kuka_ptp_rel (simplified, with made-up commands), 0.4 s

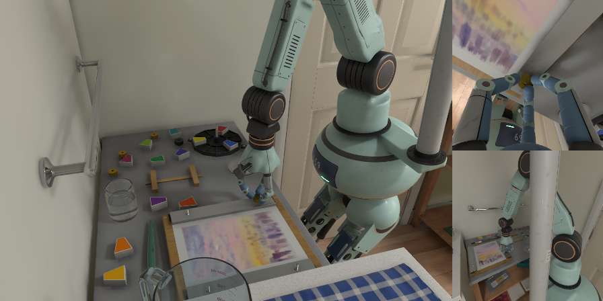R joints -22 23 128 -8 22 112, 331 143 867, 0 0 -100, 13 -99 0, 14, tips 0 -22 147, 14 7 146, -5 5 139. Torso joints 275. Base. Camera 599 806 1425, -23 -83 -51, -96 26 0

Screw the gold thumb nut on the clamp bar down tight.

PTP_REL {A1 0.25, A2 -0.44, A3 0.64, A4 1.02, A5 -0.32, A6 4.21}
GRIP(21.2)
SET_thumb({thumb_x 0.0, thumb_y 13.9, thumb_z -11.8})
SET_index({index_x -15.5, index_y -8.6, index_z -16.9})
SET_middle({middle_x 12.3, middle_y -6.6, middle_z -8.5})
SET_base({forward 0.4, left 0.2, turn_left 0.00})
